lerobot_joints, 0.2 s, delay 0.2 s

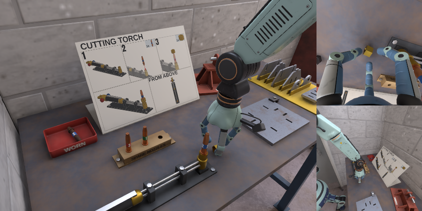R joints -15 16 123 -5 31 -71, 360 99 41, 0 0 -100, 0 100 0, 41, tips 0 -28 147, 26 15 147, -24 14 146. Torso joints 227. Base. Camera -10 422 497, 77 -28 -58, -32 -95 2
{"j1.pos": -14.5, "j2.pos": 16.4, "j3.pos": 123.4, "j4.pos": -5.1, "j5.pos": 30.6, "j6.pos": -71.1, "grip.pos": 29, "thumb_x.pos": 0.0, "thumb_y.pos": -28.1, "thumb_z.pos": 146.9, "index_x.pos": 25.9, "index_y.pos": 14.9, "index_z.pos": 146.5, "middle_x.pos": -23.9, "middle_y.pos": 13.7, "middle_z.pos": 146.4, "t1.pos": 226.7, "forward.pos": 0.0, "left.pos": 0.0, "turn_left.pos": 0.0}

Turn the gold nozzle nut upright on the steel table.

{"j1.pos": -15.1, "j2.pos": 17.3, "j3.pos": 123.5, "j4.pos": -5.4, "j5.pos": 29.7, "j6.pos": -71.6, "grip.pos": 20, "thumb_x.pos": 0.0, "thumb_y.pos": -19.3, "thumb_z.pos": 144.9, "index_x.pos": 17.8, "index_y.pos": 9.8, "index_z.pos": 144.6, "middle_x.pos": -16.8, "middle_y.pos": 9.4, "middle_z.pos": 144.4, "t1.pos": 226.7, "forward.pos": 0.1, "left.pos": 0.0, "turn_left.pos": 0.0}
